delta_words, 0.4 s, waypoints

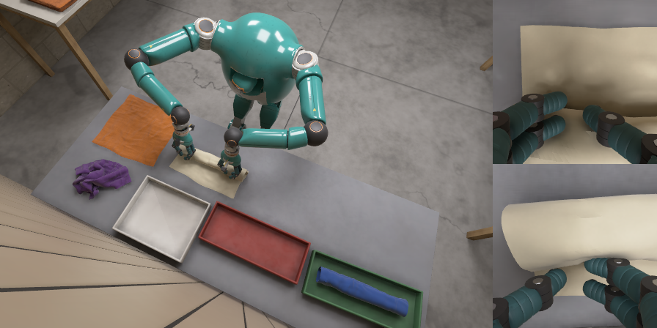R -264 1067 533, -11 97 -24, 91 0 -41, 14, tips 0 -16 146, 12 16 147, -12 14 146. L -54 1066 442, -11 97 -23, -90 0 43, 14, tips 0 16 145, 12 -15 147, -12 -15 147. Base. Camera 1116, 2 91 42, 100 -2 0

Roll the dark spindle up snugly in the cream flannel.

R left 2 down 4 near 4 ccw 1 open 1t500500500i500500500m500500500 L left 2 down 6 near 4 ccw 1 close 1t500500500i500500500m500501500 B500500500
